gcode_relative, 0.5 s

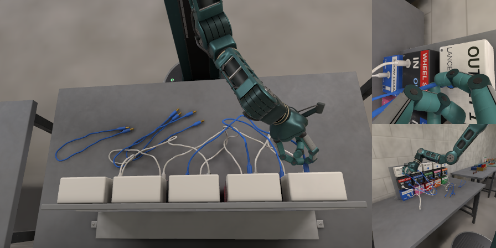R 627 311 1048, 69 46 -56, 73 -45 52, 16, tips 0 29 106, 9 5 145, -8 5 146. Base. Camera 768 67 1799, -33 -10 -94, 1 99 -11

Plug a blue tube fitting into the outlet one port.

G91 G1 X0.1 Y-0.3 Z0.1 A0.0 B0.0 C0.0 S34.4
M100 (index) 23.5 13.5 13.8
M100 (middle) -23.7 13.6 14.2
